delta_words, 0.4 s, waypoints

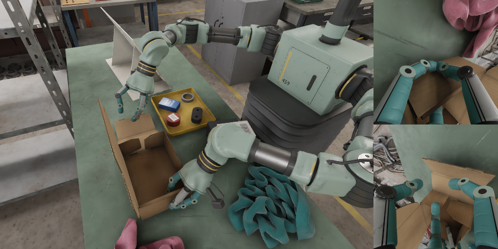R -181 506 559, -37 84 -40, 93 34 -13, 51, tips 0 -33 147, 29 17 147, -29 16 147. L -19 574 266, -53 79 -31, -32 -52 -79, 3, tips 0 7 146, 6 -1 145, -14 -6 144. Base. Camera 1460, 2 71 71, 100 -3 0

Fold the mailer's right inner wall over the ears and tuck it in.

R down 10 away 53 tipnear 12 cw 29 tipright 6 open 5t500498500i502501500m498501500 L down 10 away 2 tipright 1 open 16t500478485i475512479m526513483 B500500500
